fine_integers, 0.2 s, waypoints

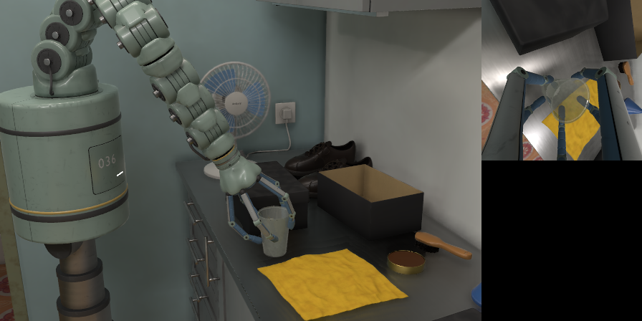R 546 57 59, 41 30 -86, 79 -59 16, 63, tips 0 -37 192, 39 -13 191, 24 32 191, -21 29 191, -40 -13 191. Camera 1011 -1049 608, -42 85 -30, 90 43 -3
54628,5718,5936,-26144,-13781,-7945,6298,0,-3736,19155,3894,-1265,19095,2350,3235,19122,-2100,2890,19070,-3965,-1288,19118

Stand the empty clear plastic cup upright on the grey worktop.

54615,5728,5797,-26149,-13781,-7945,4837,0,-3049,19015,3183,-1162,19003,1847,2931,19017,-1896,2184,18965,-3246,-982,19001
